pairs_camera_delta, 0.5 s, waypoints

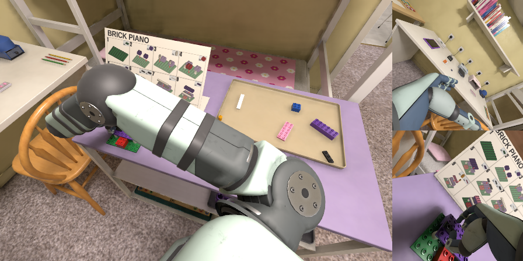R -290 -16 680, -1 60 80, 32 -76 57, 12, tips 14 22 90, 14 57 92, 5 36 62, -8 34 55. L -505 168 287, -16 -84 52, 94 -28 -18, 81, tips 13 10 103, 18 -89 104, 3 -89 105, -11 -90 102. Base. Head -47 53. Camera 589, 0 -60 -80

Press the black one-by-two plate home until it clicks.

R: position x=+0 y=-1 z=+1 rotation rx=+0.1 ry=-16.1 rz=-22.3 grip=-7 thumb thumb_x=+1 thumb_y=+5 thumb_z=+0 index index_x=+0 index_y=-5 index_z=+0 middle middle_x=+0 middle_y=+0 middle_z=+0 ring ring_x=+0 ring_y=+0 ring_z=+0 | L: position x=+0 y=+0 z=+0 rotation rx=+0.0 ry=-0.1 rz=+0.0 | base forward=+0 left=+0 turn_left=+0.0 | head pan=+0.2 tilt=+0.0
